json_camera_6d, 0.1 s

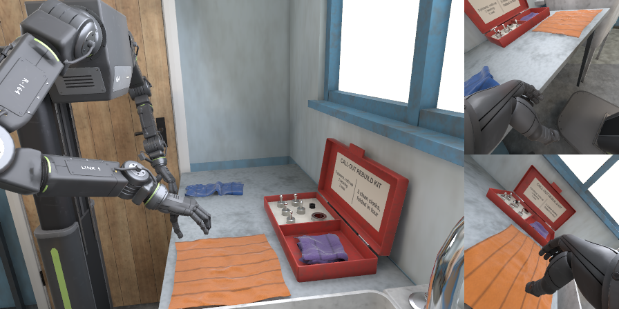R -99 190 772, 25 92 30, 96 -27 2, 53, tips 13 6 105, 18 72 106, 3 73 106, -11 73 103, -23 74 92. L -277 161 1192, -29 96 3, -92 -29 25, 60, tips 13 -2 105, 18 -75 105, 4 -75 105, -10 -76 102, -23 -75 92. Base. Camera 514, -5 -96 -28
{"right": {"position": [-0.099, 0.190, 0.772], "rotation": [-0.099, -0.280, 0.955, 0.962, -0.272, 0.020], "gripper": 0.053, "thumb": [0.013, 0.006, 0.105], "index": [0.018, 0.072, 0.106], "middle": [0.003, 0.073, 0.106], "ring": [-0.011, 0.073, 0.103], "little": [-0.023, 0.074, 0.092]}, "left": {"position": [-0.277, 0.161, 1.192], "rotation": [-0.246, -0.043, -0.968, -0.924, -0.292, 0.248], "gripper": 0.060, "thumb": [0.013, -0.002, 0.105], "index": [0.018, -0.075, 0.105], "middle": [0.004, -0.075, 0.105], "ring": [-0.010, -0.076, 0.102], "little": [-0.023, -0.075, 0.092]}, "base": [0.000, 0.000, 0.000]}

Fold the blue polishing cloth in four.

{"right": {"position": [-0.099, 0.190, 0.772], "rotation": [-0.099, -0.280, 0.955, 0.962, -0.271, 0.020], "gripper": 0.053, "thumb": [0.013, 0.006, 0.105], "index": [0.018, 0.072, 0.106], "middle": [0.003, 0.073, 0.106], "ring": [-0.011, 0.073, 0.103], "little": [-0.023, 0.075, 0.091]}, "left": {"position": [-0.248, 0.149, 1.237], "rotation": [-0.121, 0.175, -0.977, -0.987, -0.127, 0.100], "gripper": 0.060, "thumb": [0.013, -0.002, 0.105], "index": [0.018, -0.075, 0.105], "middle": [0.004, -0.076, 0.105], "ring": [-0.010, -0.076, 0.102], "little": [-0.023, -0.077, 0.091]}, "base": [0.000, 0.000, 0.000]}
